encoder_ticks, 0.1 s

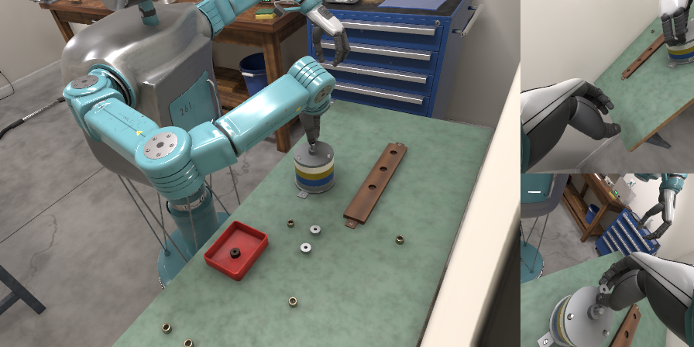R joints 97 29 -78 87 111 -73 -45, 501 -44 106, 0 0 -100, -19 98 0, 14, tips 15 32 124, 24 61 125, 7 62 125. L joints 119 66 -91 129 78 -74 52, 470 230 170, 0 0 -100, -97 25 0, 30, tips 15 -24 125, 23 -70 126, 6 -69 125. Torso joints 236. Base. Camera 722 -700 606, -38 66 -65, 91 39 -14
3146,2374,1158,3040,3312,1221,1533,14,15,32,124,24,61,125,7,62,125,3404,2805,1018,3519,2932,1208,2636,30,15,-24,125,23,-70,126,6,-69,125,236,0,0,2048

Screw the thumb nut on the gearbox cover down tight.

3175,2446,1110,3200,3140,1362,1931,0,16,45,120,23,55,123,6,56,123,3404,2804,1018,3518,2931,1208,2637,30,15,-24,125,23,-70,125,6,-70,125,236,0,0,2048
